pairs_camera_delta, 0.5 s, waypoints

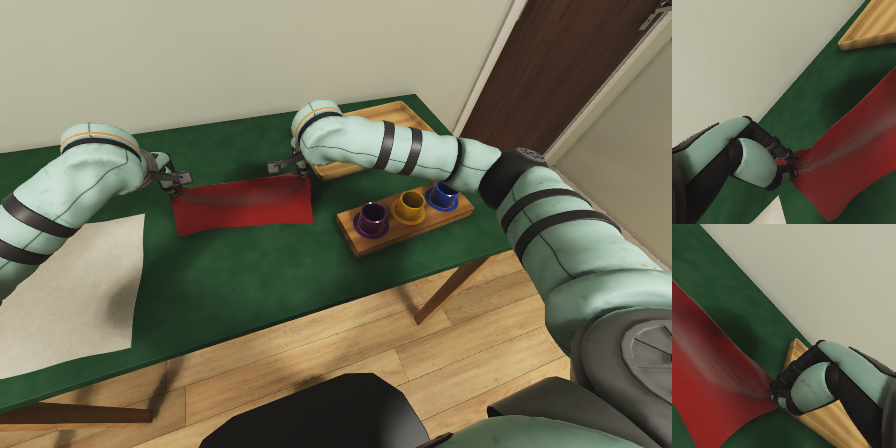R -73 -113 590, -8 53 84, -29 -82 49, 0, tips 10 33 103, 17 41 105, 3 46 103. L -317 -67 542, -6 53 85, 29 82 -49, 0, tips 11 -34 103, 19 -41 105, 3 -43 104. Base. Camera 531, 5 -58 -81

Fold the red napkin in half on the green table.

R: position x=-18 y=-92 z=-12 rotation rx=+5.3 ry=-0.4 rz=+1.2 thumb thumb_x=+4 thumb_y=+14 thumb_z=-6 index index_x=+0 index_y=-13 index_z=-6 middle middle_x=+0 middle_y=-1 middle_z=+0 | L: position x=-17 y=-92 z=-12 rotation rx=+5.0 ry=-1.1 rz=+1.1 grip=+1 thumb thumb_x=+4 thumb_y=-16 thumb_z=-6 index index_x=-3 index_y=+13 index_z=-6 middle middle_x=+0 middle_y=+4 middle_z=-1 | base forward=+0 left=+0 turn_left=+0.0
